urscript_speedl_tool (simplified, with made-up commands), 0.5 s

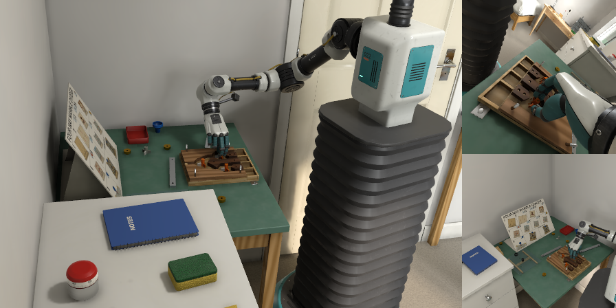R 18 932 1681, 5 100 -8, 33 -10 -94, 18, tips 15 30 125, 23 63 125, 6 64 125, -10 40 65, -22 40 58. Base. Camera 978, 3 49 87, 100 -6 0

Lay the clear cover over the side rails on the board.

speedl(in_tool([0.001, 0.003, -0.033, 0.00, 0.00, 0.00]), a=5)
rq_move(206)
set_thumb([0.000, 0.000, 0.000])
set_index([0.000, 0.000, 0.000])
set_middle([0.000, 0.000, 0.000])
set_ring([0.000, 0.000, 0.000])
set_little([0.001, -0.001, 0.002])
set_base([0.000, 0.000, 0.000])
